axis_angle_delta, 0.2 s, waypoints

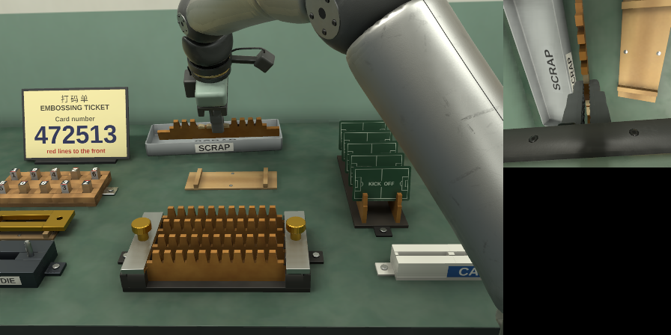R 622 363 893, 40 1 -92, -92 -3 -40, 5. Camera -205 260 1239, 88 5 -47, 4 -100 -3

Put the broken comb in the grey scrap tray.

position: 6.4 1.2 0.1; rotation: 0.08 -0.99 0.13 11.2; gripper: 0.0
